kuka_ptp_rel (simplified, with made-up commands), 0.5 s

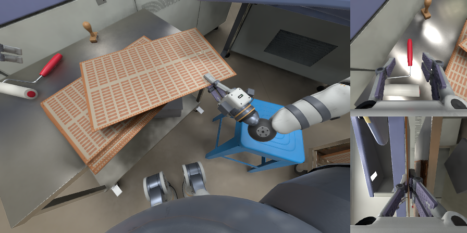R joints 115 67 30 135 105 -77 40, 405 -204 642, 93 36 2, 1 1 -100, 2. L joints 130 62 87 66 -75 -56 149, 631 420 709, 56 -23 -79, -49 -87 -10, 65. Torso joints 244. Camera 164 -16 970, 37 -10 -92, -27 -96 0

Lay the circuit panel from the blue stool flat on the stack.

R: PTP_REL {A1 0.82, A2 -8.29, A3 1.24, A4 -7.13, A5 -2.59, A6 8.29, A7 6.02}
R: GRIP(0.0)
